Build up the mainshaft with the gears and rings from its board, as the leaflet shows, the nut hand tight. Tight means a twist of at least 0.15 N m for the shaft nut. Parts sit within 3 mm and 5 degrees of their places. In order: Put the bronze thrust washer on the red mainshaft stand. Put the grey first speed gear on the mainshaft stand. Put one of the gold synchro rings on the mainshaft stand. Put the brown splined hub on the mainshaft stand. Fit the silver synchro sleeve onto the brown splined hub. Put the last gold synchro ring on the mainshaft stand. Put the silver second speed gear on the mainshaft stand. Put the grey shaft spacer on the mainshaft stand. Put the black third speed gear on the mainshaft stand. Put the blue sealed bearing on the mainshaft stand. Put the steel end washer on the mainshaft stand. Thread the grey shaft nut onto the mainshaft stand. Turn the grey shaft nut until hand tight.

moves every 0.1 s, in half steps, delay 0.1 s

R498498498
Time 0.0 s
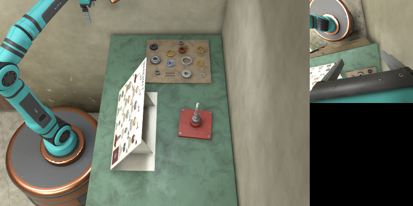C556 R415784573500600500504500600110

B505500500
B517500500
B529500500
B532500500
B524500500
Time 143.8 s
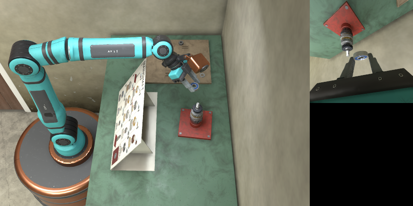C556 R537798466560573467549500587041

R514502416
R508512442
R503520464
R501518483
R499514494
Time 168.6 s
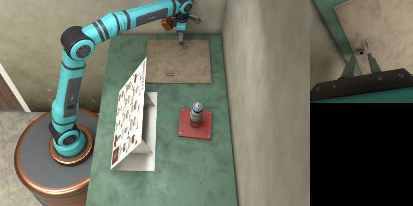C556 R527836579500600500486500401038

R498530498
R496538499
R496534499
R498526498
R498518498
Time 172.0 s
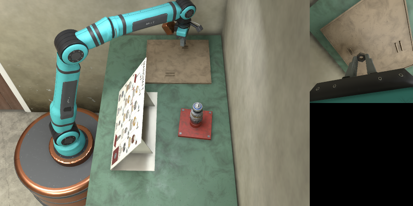C556 R528827558500600501467501406024

R508446383498546501500
R506448387498546501500
R507452390499546498500
R507454392499546498500
R508456393499546498500
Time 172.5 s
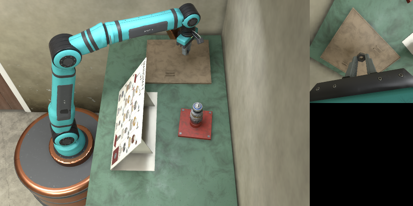C556 R531816533500600500436500423024

R509460393500546500500
R508460391500546500500
R506460390500546500500
R506462386498546499500
R507464384497544501500
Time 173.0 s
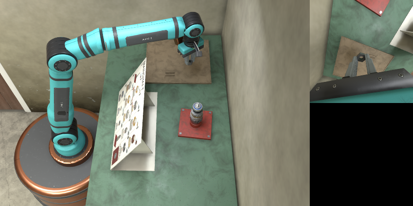C556 R533807510500600501413500450024

R508466378498544499500
R509468372500544500500
R509474367500542500500
R510478365498538499500
R511484367498532500500
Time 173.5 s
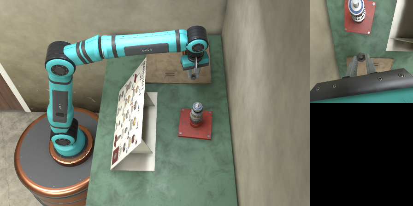C556 R535801482500600501402500481024

R509488372498524500500
R507492386
R507494402
R506500428
R505506448
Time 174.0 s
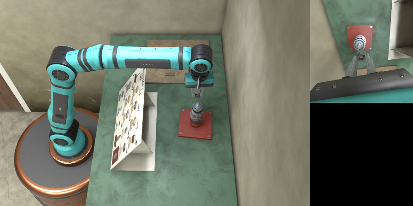C556 R538799457500600501400500494024

R502508470
R499508486
hold
hold
R498498500
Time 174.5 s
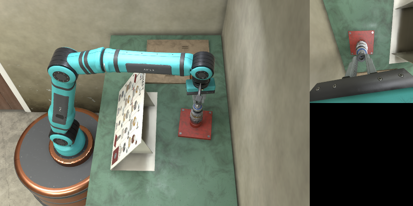C556 R538801451500600500400500494024

hold
hold
hold
hold
R498498504
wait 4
R496498502
hold
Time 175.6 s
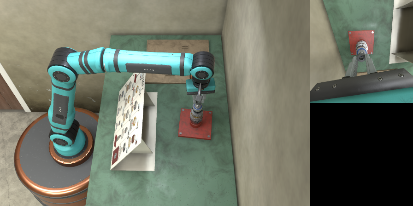C556 R538801451500600500400500494024

R496502502
R496506502
R498510502
R498510502
R498510500
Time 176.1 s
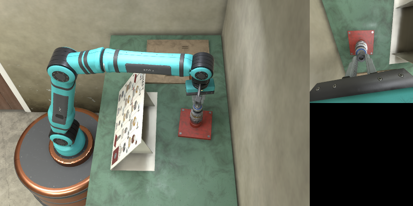C556 R538803452500600500400500494024

R498510500
R498508500
R498506502
R498504502
hold
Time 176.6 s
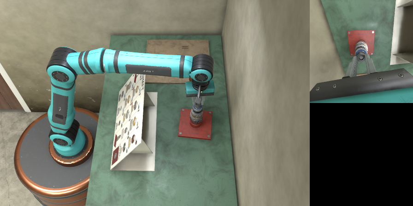C556 R538805452500600500400500494024

hold
R498500500500524500500
R498500500500550500500
R498500500500586500500
R498500500500612500500
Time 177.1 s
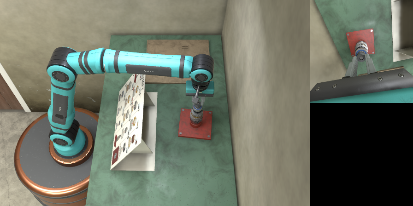C556 R538806452500600500401500512024

R496500501500628500500
R496500501500634500500
R496500501500636500500
R496500501500636500500
R497500501500636500500
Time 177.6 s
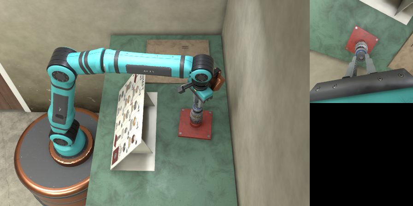C556 R538806452500600500454500589024

R496500500500636500500
R496500501500636500500
R496500502500636500500
R496500501500636500500
R496500502500636500500
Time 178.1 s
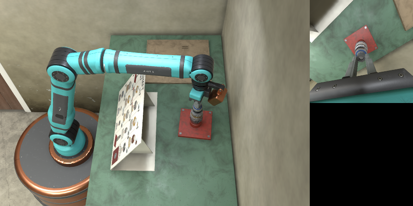C556 R538806451500600500552500585024

R497500502500636500500
R496500502502636501500
R496500503502636501500
R497500503502636501500
R498500502500636500500
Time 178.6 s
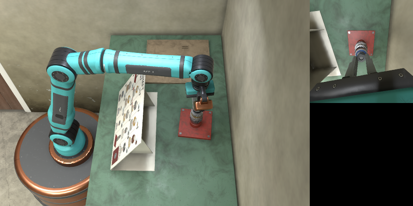C556 R538806451500600500600500499024

R498500502500636500500
R497500503501636502500
R497500502501630502500
R497500503500598500500
R499500502500560500500
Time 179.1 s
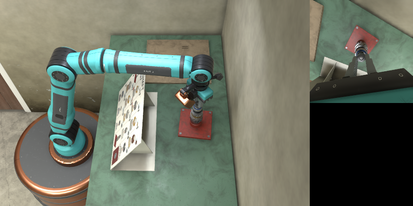C556 R538806451500600500552500415024

R499500502502528501500
hold
hold
hold
R497498501500500500500
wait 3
R497498501500500500512
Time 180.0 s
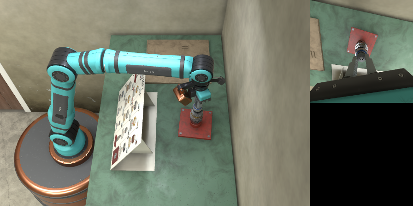C556 R538806452500600500536500407024

hold
hold
hold
R497496501500498500500
R499498502500482500500
R499498502501458498500
